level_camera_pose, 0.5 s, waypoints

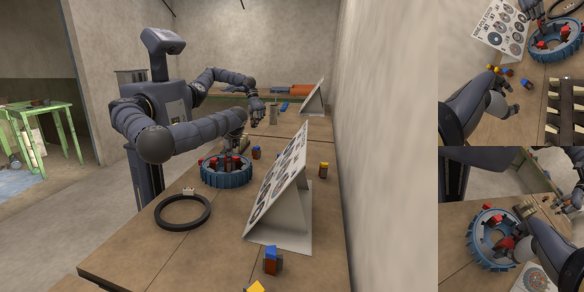R 24 382 867, -1 100 5, -13 -5 99, 10, tips 17 29 124, 16 64 126, 7 45 62, -10 43 56, -22 42 51. L 176 337 1191, 1 100 -1, -28 1 96, 18, tips 15 -24 124, 15 -70 125, 7 -43 74, -10 -40 66, -21 -39 59. Base. Camera 505, -1 36 93, 100 4 0
R506595467499600505487495599010t500500500i500500500m500500500r500500500l500500500 L544584548501600499472501596018t500500500i500500500m500500500r500500500l500500500 B500500500

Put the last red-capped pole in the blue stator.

R506598467500600505484495599000t500519494i503478492m500499501r500499499l501500500 Lr500500499l500500499
